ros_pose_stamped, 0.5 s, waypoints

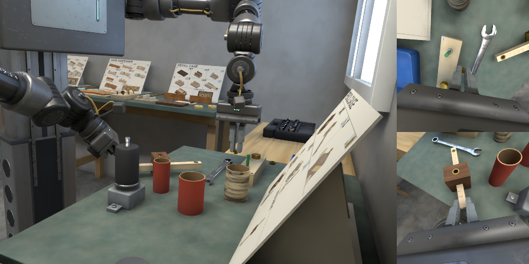R 368 25 32, 39 59 -71, 84 -55 1, 15. L 540 238 80, 2 0 -100, -95 -31 -2, 8. Camera 967 -461 306, -61 76 -23, 77 64 6
right_pose: {position: {x: 0.3676, y: 0.0249, z: 0.0321}, orientation: {x: -0.813, y: -0.439, z: -0.338, w: 0.179}}
right_gripper: {position: 0.0148}
left_pose: {position: {x: 0.5398, y: 0.2378, z: 0.0797}, orientation: {x: -0.808, y: 0.588, z: -0.008, w: 0.007}}
left_gripper: {position: 0.0084}

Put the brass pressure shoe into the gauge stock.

right_pose: {position: {x: 0.3677, y: 0.0247, z: 0.0319}, orientation: {x: -0.813, y: -0.439, z: -0.337, w: 0.179}}
right_gripper: {position: 0.0000}
left_pose: {position: {x: 0.4354, y: 0.1174, z: 0.0934}, orientation: {x: -0.850, y: 0.526, z: -0.009, w: 0.005}}
left_gripper: {position: 0.0003}
